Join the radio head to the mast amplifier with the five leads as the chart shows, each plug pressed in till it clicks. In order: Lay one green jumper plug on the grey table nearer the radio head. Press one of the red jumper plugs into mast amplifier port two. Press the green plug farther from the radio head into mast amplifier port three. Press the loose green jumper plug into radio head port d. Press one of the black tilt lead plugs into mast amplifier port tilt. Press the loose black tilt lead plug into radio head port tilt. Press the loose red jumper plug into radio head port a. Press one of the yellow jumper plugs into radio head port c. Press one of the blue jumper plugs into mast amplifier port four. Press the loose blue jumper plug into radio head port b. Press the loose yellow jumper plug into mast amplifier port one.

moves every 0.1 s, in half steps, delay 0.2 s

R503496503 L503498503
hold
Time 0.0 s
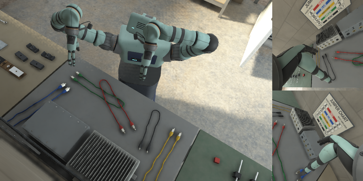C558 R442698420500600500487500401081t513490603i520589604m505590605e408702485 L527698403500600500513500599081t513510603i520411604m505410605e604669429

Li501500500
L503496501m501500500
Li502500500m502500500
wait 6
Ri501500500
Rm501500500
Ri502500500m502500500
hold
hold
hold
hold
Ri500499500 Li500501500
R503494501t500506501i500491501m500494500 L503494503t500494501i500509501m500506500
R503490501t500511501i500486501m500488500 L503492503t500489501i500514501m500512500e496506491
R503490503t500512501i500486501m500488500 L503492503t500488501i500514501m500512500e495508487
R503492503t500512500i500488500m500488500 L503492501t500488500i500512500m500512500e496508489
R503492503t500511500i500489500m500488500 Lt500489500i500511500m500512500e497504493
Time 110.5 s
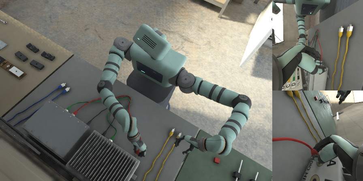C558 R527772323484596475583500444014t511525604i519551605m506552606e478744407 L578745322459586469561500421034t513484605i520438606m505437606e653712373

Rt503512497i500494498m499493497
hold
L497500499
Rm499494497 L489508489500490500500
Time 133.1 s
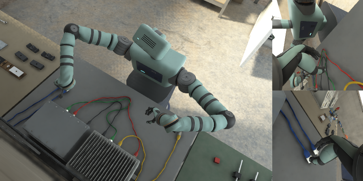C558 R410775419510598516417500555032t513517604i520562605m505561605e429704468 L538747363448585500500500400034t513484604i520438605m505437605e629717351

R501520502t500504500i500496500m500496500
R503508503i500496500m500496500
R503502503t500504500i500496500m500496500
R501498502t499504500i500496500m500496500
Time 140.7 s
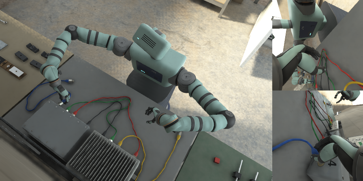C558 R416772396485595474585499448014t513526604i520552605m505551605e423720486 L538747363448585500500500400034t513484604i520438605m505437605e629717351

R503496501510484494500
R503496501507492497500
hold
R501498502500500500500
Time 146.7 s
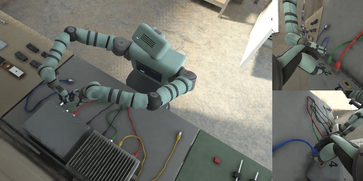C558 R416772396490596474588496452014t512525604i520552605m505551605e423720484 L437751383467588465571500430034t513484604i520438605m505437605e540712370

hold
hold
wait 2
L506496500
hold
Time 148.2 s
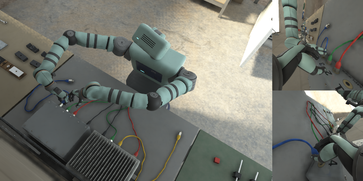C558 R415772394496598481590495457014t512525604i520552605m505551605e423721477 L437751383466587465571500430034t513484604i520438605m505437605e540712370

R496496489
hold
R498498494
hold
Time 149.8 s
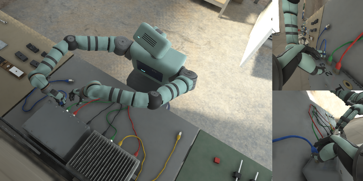C558 R412772391499598481595495470012t518531603i525555606m507554606e424723465 L438751383466587465571500430034t513484604i520438605m505437605e540713370

R494498491499504503500
R499498498499510503500
R506498504501520502500
R509496507500524500500
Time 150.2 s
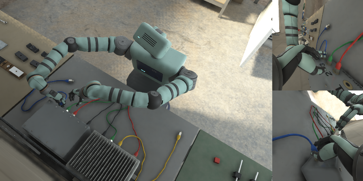C558 R411772391499598481595495471012t519532602i526557606m507555606e424723466 L438751383466587465571500430034t513484604i520438605m505437605e540713370

R509494507498516501500
hold
Rt504533479i492479491m498477488
Rt504528484i493483493m498480490
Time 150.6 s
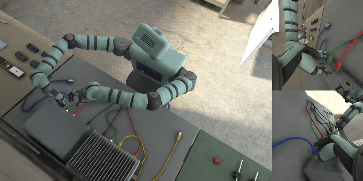C558 R412772391496598481591495459011t515531603i525555606m506555606e423722472 L437751383466588465571500430034t513484604i520438605m505437605e540712370

Rt503521490i496487496m499486494 L507496501499500498500
Rt501508498i500495499m500495499 L523496493496506495500
Rt501500500i502500500m500501500 L545496484493514492500
R504492500t501500500i502501500m500501500 L571496472489522489500
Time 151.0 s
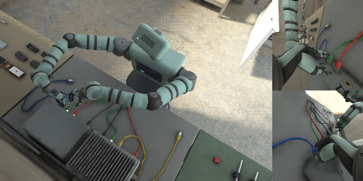C558 R412772392496598480591495459013t515530603i522555606m506555606e423722473 L438751382467588465571499430034t513484604i520438605m505437605e541711369

Rt501499499i502502499m500502499 L587494463486528486500
R503492501t500499499i501502499m500502499 L595494458483532485500
R503490503t500495500i500505500m500505500 L597494457484532483500
R507480506t499489501i498507500m500508500 L595494458487530484500
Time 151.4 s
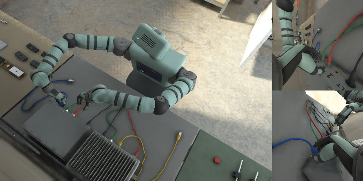C558 R412772392496598481591495459017t515527603i525557606m506557606e423722473 L454751376468587463557486419034t513484604i520438605m505437605e553708359

R509466512500498500500t498490501i497505500m500505500 L596494459490528485500
R510448524500484500500i496502500 L597494457490528487500
R509440538500470500500m500499500 L597494457492528486500
R506458541498460501500 L595496458495526487500
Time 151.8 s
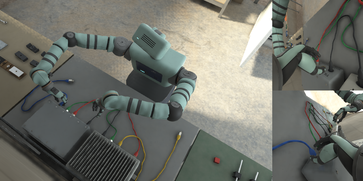C558 R413767393497598480592495461033t514518604i522563605m506563606e423719475 L474750367468587461535473410034t513484604i520438605m505437605e568706352

R501482540499454503500i499499500 L595496458497524488500
R499494541499452503500 L594494456498522490500
R499496541498450501500 L596494455501522493500
R499496541498450501500 L596494455506520493500
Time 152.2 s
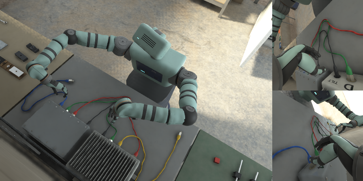C558 R413760401501598479599496486034t513516604i520563606m506563606e424717475 L492749359468587464517468407034t513484604i520438605m505437605e580705349

R500496539498452501500 L596494455506518493500
R500498539498452501500 L596494455507516495500
R499498541498450501500 L597496457510512498500
R499498541498450501500 L596496455513508501500
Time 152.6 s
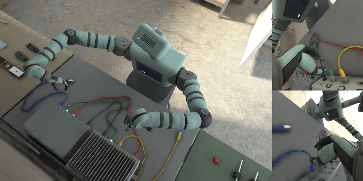C558 R413759411509597478596497528034t513516604i520563606m506562606e424715473 L515748348466590472500471404034t513484604i520438605m505437605e601706347

R500498539498450501500 L596494455516508502500e565506511
R500498539498452501500 L596494455515506505500
R499498539500452500500 L596494455516502507500
R499500541499450498500 L596496455517498510500
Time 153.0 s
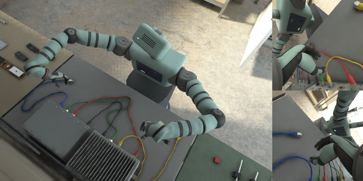C558 R412759419517597481579498561034t513516604i520563606m506562606e426711473 L536748339462591484493480402034t513484604i520438605m505437605e618708349

R500502539497450499500 L596498455518496512500
R500506539497452499500 L593496458517494515500
R499510539499452498500 L586496461514494514500
R497514540499452498500 L564496472511496511500
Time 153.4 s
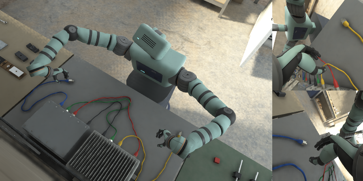C558 R412760428524596487551499586034t513516604i520563606m506562606e427706475 L557747329454589495496493400034t513484604i520438605m505437605e631711354

R499520539497452499500 L541498484507496506500
R498532538497454499500 L519498493
R498540533499460498500 L504496500500500500500
R497534520499476498500
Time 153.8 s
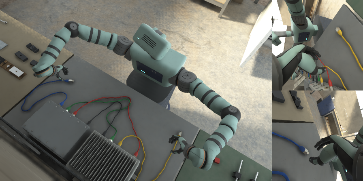C558 R411764436528596494521500598034t513516604i520563606m506562606e428704478 L568747324447585500500500400034t513484604i520438605m505437605e635712356

R499522509 L501498502
R501510504
R503500501
hold
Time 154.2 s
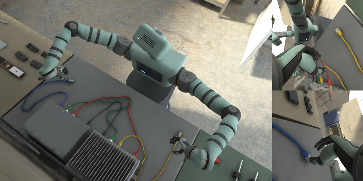C558 R411772440530595499502500600034t513516604i520563606m506562606e427707481 L569747324447585500500500400034t513484604i520438605m505437605e635712356

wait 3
R501498502 L499498503
L497498503
hold
hold
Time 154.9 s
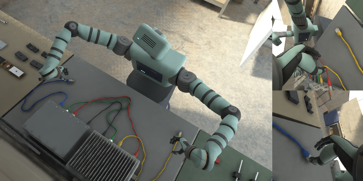C558 R411772440530595499502500600034t513516604i520563606m506562606e427707481 L569747324447585500500500400034t513484604i520438605m505437605e635712356

hold
R502520499500498500500t500504501i500494500m500494500
R504542499501498502500
R502542499t500504500i500494499m500494499
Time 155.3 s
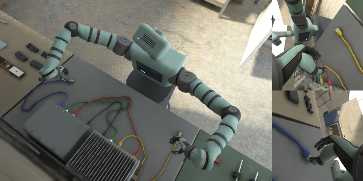C558 R411772440530595499502500600033t513516604i520562606m506562606e427707481 L568747324447585500500500400034t513484604i520438605m505437605e635712356

R501532502500500500500t500505500i500494500m500494500
R501518504t500505500i500495500m500494500
R501508504t500505500i500495500m500495500
R501502502t499505500i500494500m500494500
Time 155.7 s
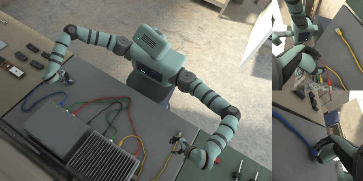C558 R411782440530595500501500600018t513523605i520554606m506553606e425712479 L568747324447585500500500400034t513484604i520438605m505437605e635712356

Rt499500500i500494500m500499500
Rt500506498i500498499m499497498
Rt501514496i499496498m499494497
Rt502521493i498493497m499491496
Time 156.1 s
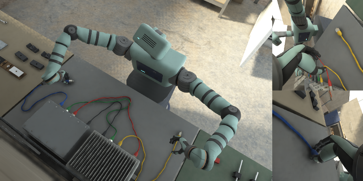C558 R411782440529596500501500600016t513523605i520550606m506551606e425712479 L569747324447585500500500400034t513484604i520438605m505437605e635712356

Ri498491496m500490495
R503496501t502519493m500489495
R503480501
R505458502500502500500i499491497
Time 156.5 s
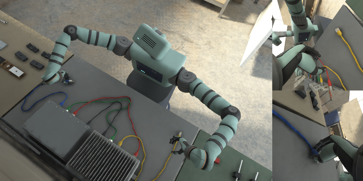C558 R411782440529596500501500600013t513525604i520550605m505551605e425712479 L568747324447585500500500400034t513484604i520438605m505437605e635712356

R522434502500508500500
R548422500500516500500
R582436500500526500500
R609456497500536500500
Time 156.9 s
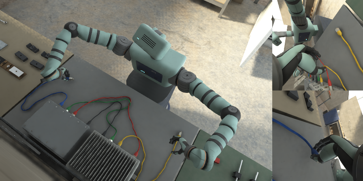C558 R416770439529596498507500600013t513525604i520550605m506551605e427707483 L568747324447585500500500400034t513484604i520438605m505437605e635712356

R621466495501542497500
R624472491501546497500
R622478481501548497500e500504511
R621482469499548496500e500498494
